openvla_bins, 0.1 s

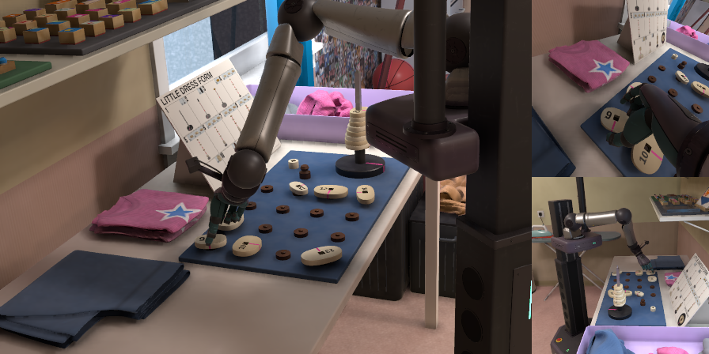R -119 118 1690, -34 87 36, 1 -38 93, 45, tips 15 6 124, 15 88 125, 6 44 74, -10 41 66, -21 39 59. Base. Camera 783, -7 -93 -37

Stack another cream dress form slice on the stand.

128 131 129 128 128 128 101 128 130 128 128 126 128 128 128 128 128 128 128 128 128 128 128 128 128
